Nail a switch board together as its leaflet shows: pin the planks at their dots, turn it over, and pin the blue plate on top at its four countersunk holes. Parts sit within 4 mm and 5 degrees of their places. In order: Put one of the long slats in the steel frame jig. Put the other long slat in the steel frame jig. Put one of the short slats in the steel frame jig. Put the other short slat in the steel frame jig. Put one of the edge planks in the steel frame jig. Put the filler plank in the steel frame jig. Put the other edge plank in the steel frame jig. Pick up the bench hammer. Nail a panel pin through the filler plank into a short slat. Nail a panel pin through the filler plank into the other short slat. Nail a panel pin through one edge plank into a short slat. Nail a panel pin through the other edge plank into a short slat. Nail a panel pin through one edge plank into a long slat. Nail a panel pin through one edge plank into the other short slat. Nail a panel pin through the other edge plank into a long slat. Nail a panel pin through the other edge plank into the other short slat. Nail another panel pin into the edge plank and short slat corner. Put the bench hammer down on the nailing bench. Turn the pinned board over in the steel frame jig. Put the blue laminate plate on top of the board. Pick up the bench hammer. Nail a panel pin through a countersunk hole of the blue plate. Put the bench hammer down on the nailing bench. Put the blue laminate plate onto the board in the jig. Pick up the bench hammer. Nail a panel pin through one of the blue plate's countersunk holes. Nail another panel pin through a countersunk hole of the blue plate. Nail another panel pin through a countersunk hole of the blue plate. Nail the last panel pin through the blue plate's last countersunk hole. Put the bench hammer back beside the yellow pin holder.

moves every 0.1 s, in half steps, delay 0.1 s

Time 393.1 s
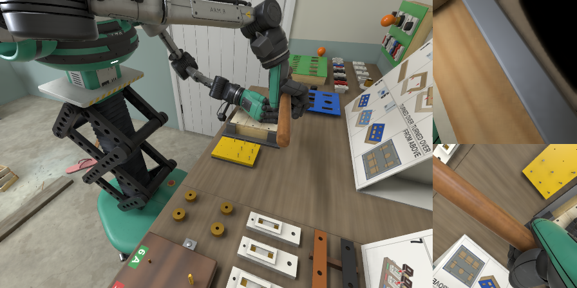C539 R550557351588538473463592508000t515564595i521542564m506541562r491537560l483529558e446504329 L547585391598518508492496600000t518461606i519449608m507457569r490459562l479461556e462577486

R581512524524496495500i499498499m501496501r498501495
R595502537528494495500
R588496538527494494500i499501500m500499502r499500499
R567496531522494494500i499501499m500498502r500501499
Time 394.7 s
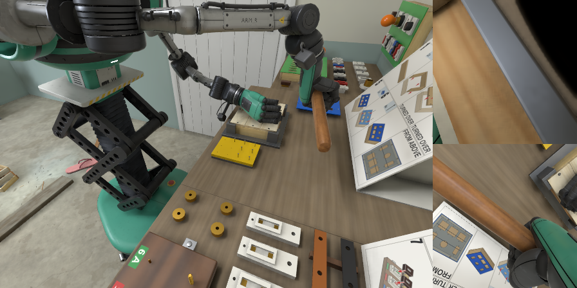C539 R569560359591538483466591523000t515564595i520542564m506541562r490537560l483529558e455513344 L548585391598518508492496600000t518461606i519449608m507457569r490459562l479461556e461577486

R419486471480506511500i502499499
R438488477483506510500
R464494487
R484514491
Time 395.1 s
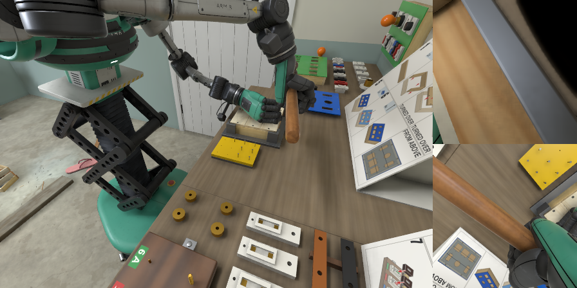C539 R553557353589539474463592510000t515564595i521542564m506541562r490537559l483529558e447505331 L547585391598518508492496600000t518461606i519449608m507457569r490459562l479461556e461577486

R490606478
R488672468e500576496
R494556489i499500500m500499502r500501500e501522498
R509374524i498500500m499498503e502442505
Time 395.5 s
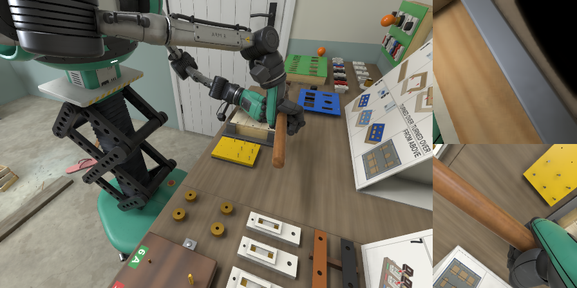C539 R550576349588540473461592509000t515564595i522542564m506541562r490537559l483529558e447513330 L547585391598518508492496600000t518461606i519449608m507457569r490459562l479461556e461577486

R511344531i497500500m499497503r500502500
R506442520r499502498
R539508515513498499500m500496501r499502497
R578506526524494495500i501499499r499501496
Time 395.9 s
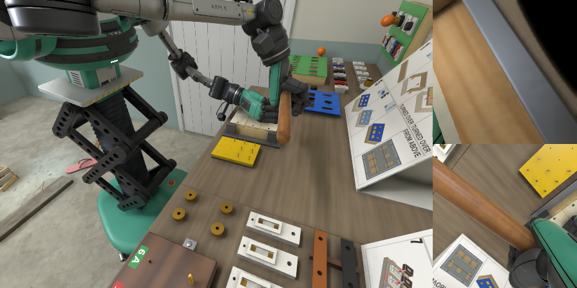C539 R551559352588539473461592509000t515564595i519542564m505541562r490538560l483529559e447505330 L547585391598518508492496600000t518460606i519449608m507457569r490459562l479461556e461577486

R593502532529494493500i503499499m501495500r499501495
R585496535527494492500
R564496528522494494500
R546496520517496496500i499500500m500499502r500500499
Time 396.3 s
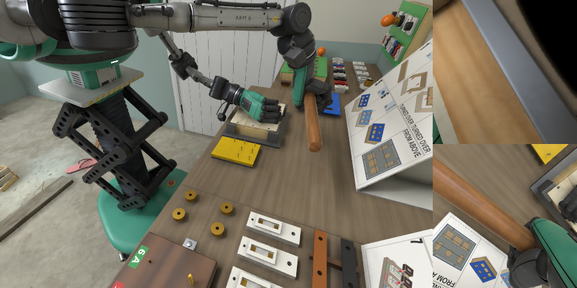C539 R568560358590539482465591523000t515564595i521542563m505541562r490538559l483529558e454512344 L547585391598518508492496600000t518461606i519449608m507457569r490459562l479461556e461577486

R524498510510498498500m500497503
Ri498500500
Ri499500500r500501498
Rm500496502r500501497
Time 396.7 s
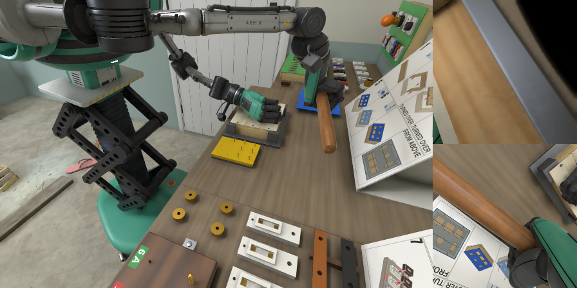C539 R574561361592538486467590528000t515564595i520542564m505541562r490537560l483529558e457515353 L547585391598518508492496600000t518461606i519449608m507457569r490459562l479461556e461577486

Ri501500500
R500502500498500504500
R504512500490502509500
R506516501484504511500
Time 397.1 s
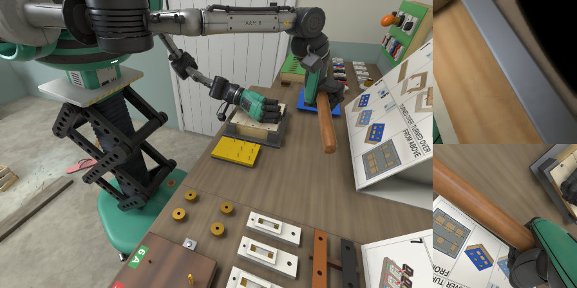C539 R574561360592538486467590527000t515564595i520542564m505541562r490538560l483529558e458515353 L547585391598518508492496600000t518461606i519449608m507457569r490459562l479461556e461577486

R503512503487504510500e510504607
R497504503e502500564
Re499498523
hold
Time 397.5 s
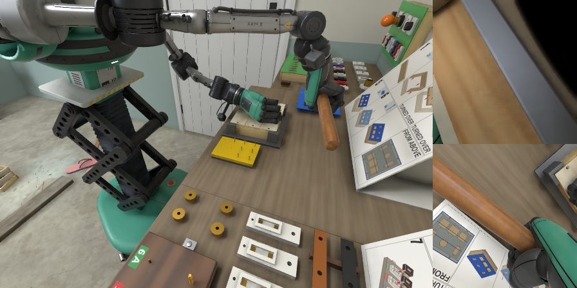C539 R575564360589541481463591520000t515564595i520542564m505541562r490538560l483529558e460516371 L547585391598518508492496600000t518461606i519449608m507457569r490459562l479461556e462577486

hold
hold
R499494488e494502454
R487494475e490504402
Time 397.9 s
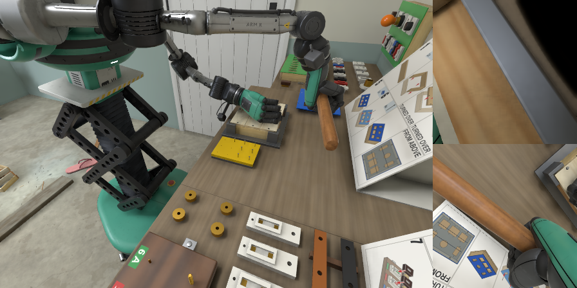C539 R575564360589541481463591520000t515564595i520542564m505541562r490538560l483529558e460516371 L547585391598518508492496600000t518461606i519449608m507457569r490459562l479461556e462577486

R478496464e485502395
R469498460498502504500e481496413
R458506456492504509500
R447510451483506514500
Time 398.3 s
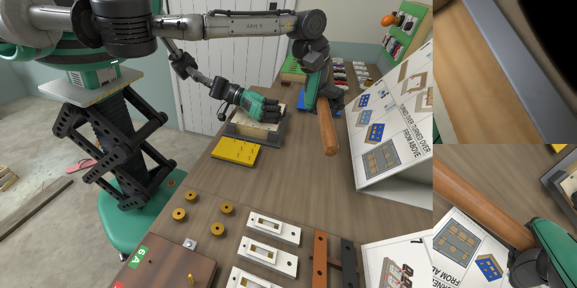C539 R572563354589541479463591519000t515564595i520542564m505541562r490538560l483529558e457516353 L548585391598518508492496600000t518461606i519449608m507457569r490459562l479461556e461577486

R441514450479506517500
R438518453477506518500
R437520455475508517500
R438518458475508517500
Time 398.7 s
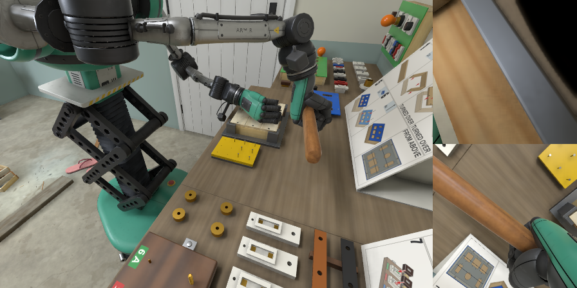C539 R560567344584545470455589507000t515564595i520542564m505541562r490538560l483529558e453516340 L547585391598518508492496600000t518461606i519449608m507457569r490459562l479461556e462577486

R438520458475510517500e486490472
R443526460475508517500e489494480
R452540466478508515500e494504489
R466554474485506513500
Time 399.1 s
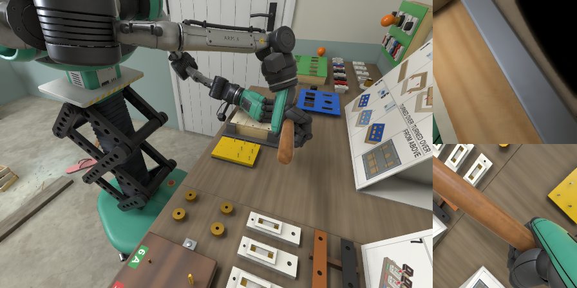C539 R548572335577546457446584493000t515564595i520542564m505541562r490538560l483529558e449515334 L547585391598518508492496600000t518461606i519449608m507457569r490459562l479461556e462577486

R480566487494504508500
R493560497
R497548501
R499526502502500501500
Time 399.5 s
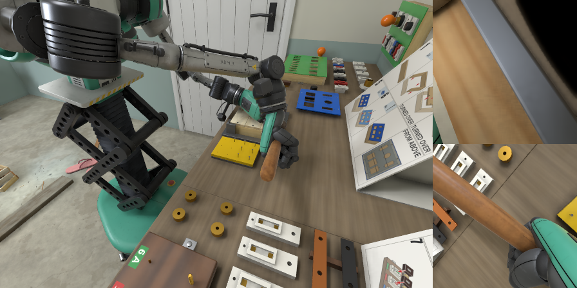C539 R543584332573547451441580488000t515564595i520542564m505541562r490538560l483529558e449520334 L547585391598518508492496600000t518461606i519449608m507457569r490459562l479461556e462577486

hold
hold
hold
R500498500
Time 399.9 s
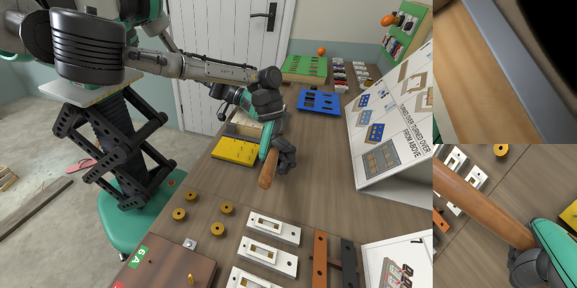C539 R543588332574546451441580488000t515564595i520542564m505541562r490538560l483529558e450522335 L547585391598518508492496600000t518461606i519449608m507457569r490459562l479461556e462577486

hold
Rt498488513i500498504m500500508r500499507l501501508
Rt499471520m500501509r500500508
Rt501470520i500498504m501501509r500500508l501502509
Rt503466515i500498504m501500507r500498505l501502508
R500502500500500500500t498472508i500497503m500497503r500497502l500503508
